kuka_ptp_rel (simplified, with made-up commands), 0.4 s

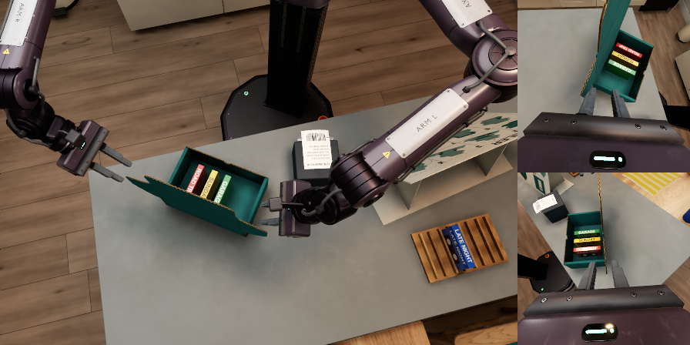R joints 82 39 -88 57 -70 36 22, 614 -180 231, 0 67 -74, 100 0 0, 28. L joints 94 49 -110 86 -44 25 65, 578 159 207, 12 -56 -82, -94 -33 8, 28. Torso joints 821. Base. Camera 772 216 1075, -30 -12 -95, -37 93 0

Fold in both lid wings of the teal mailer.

R: PTP_REL {A1 -0.01, A2 0.06, A3 0.05, A4 0.11, A5 0.01, A6 -0.05, A7 0.05}
L: PTP_REL {A1 1.61, A2 -5.15, A3 -3.46, A4 -13.57, A5 -0.01, A6 16.61, A7 -17.88}
